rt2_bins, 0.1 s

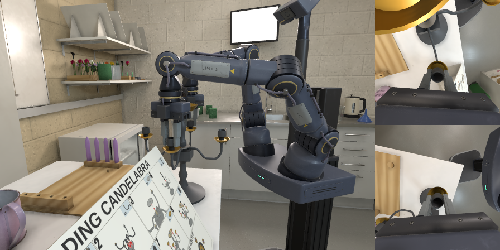R 459 -61 1150, 0 0 -100, -99 16 0, 28. L 595 189 1148, 1 0 -100, -69 73 0, 28. Base. Camera 724 815 1330, -27 -94 -20, -96 28 -1

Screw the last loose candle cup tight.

0 128 128 128 128 128 90 209 128 128 128 128 128 98 213 128 128 128
